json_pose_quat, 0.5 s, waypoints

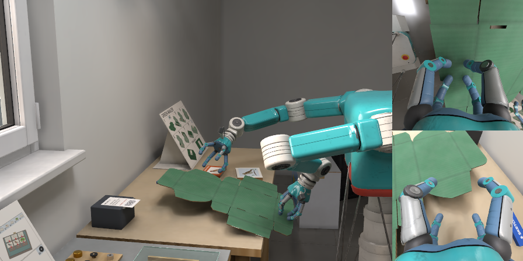R 657 -157 859, 39 75 -53, 61 -64 -46, 96, tips 0 -55 123, 55 0 123, 0 55 123, -55 0 123. L 338 76 748, 50 2 -87, 61 71 36, 33, tips 0 24 123, 24 0 123, 0 -23 123, -23 0 123. Base. Camera 280 1746 1410, 22 -95 -21, -98 -22 -1
{"right": {"position": [0.657, -0.157, 0.859], "rotation": [0.358, -0.847, -0.224, -0.324], "gripper": 0.096, "thumb": [0.000, -0.055, 0.123], "index": [0.055, 0.000, 0.123], "middle": [0.000, 0.055, 0.123], "ring": [-0.055, 0.000, 0.123]}, "left": {"position": [0.338, 0.076, 0.748], "rotation": [0.235, 0.367, 0.894, 0.105], "gripper": 0.033, "thumb": [0.000, 0.024, 0.123], "index": [0.024, 0.000, 0.123], "middle": [0.000, -0.023, 0.123], "ring": [-0.023, 0.000, 0.123]}, "base": [0.000, 0.000, 0.000]}

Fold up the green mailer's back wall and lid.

{"right": {"position": [0.656, -0.131, 0.841], "rotation": [0.513, -0.722, -0.209, -0.415], "gripper": 0.097}, "left": {"rotation": [0.235, 0.366, 0.894, 0.105], "gripper": 0.037, "middle": [0.000, -0.026, 0.123]}, "base": [0.000, 0.000, 0.001]}
